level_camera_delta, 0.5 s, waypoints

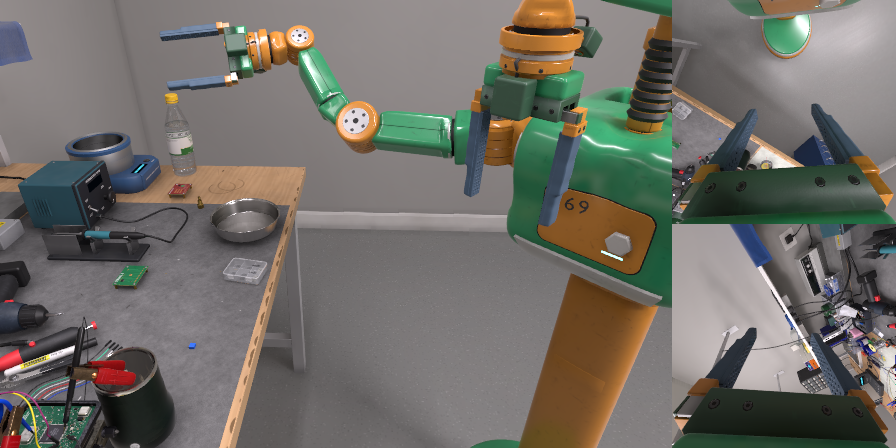R -291 175 855, -98 6 -19, 16 80 -57, 80. L 185 241 454, 0 100 0, 67 0 -75, 80. Camera 545, -1 51 86, 100 1 0

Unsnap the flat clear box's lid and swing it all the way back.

R516569376605456473500 L500500500500500500500
